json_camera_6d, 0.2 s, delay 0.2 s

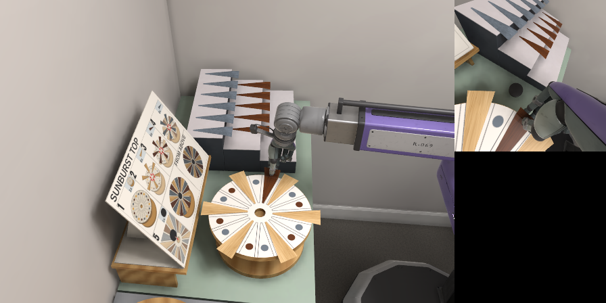R 138 57 1313, -14 93 35, 17 -32 93, 0, tips 15 39 122, 23 55 121, 5 52 123, -8 28 64, -17 31 56. Base. Camera 1109, -4 -72 -69
{"arm": {"position": [0.138, 0.057, 1.313], "rotation": [-0.975, -0.191, 0.116, 0.174, -0.322, 0.931], "gripper": 0.000, "thumb": [0.015, 0.039, 0.122], "index": [0.023, 0.055, 0.121], "middle": [0.005, 0.052, 0.123], "ring": [-0.008, 0.028, 0.064], "little": [-0.017, 0.031, 0.056]}, "base": [0.000, 0.000, 0.000]}

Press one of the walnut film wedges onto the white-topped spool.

{"arm": {"position": [0.138, 0.057, 1.313], "rotation": [-0.975, -0.191, 0.116, 0.174, -0.322, 0.931], "gripper": 0.025, "thumb": [0.015, 0.029, 0.122], "index": [0.023, 0.067, 0.123], "middle": [0.006, 0.070, 0.122], "ring": [-0.009, 0.030, 0.073], "little": [-0.018, 0.031, 0.065]}, "base": [0.000, 0.000, 0.000]}
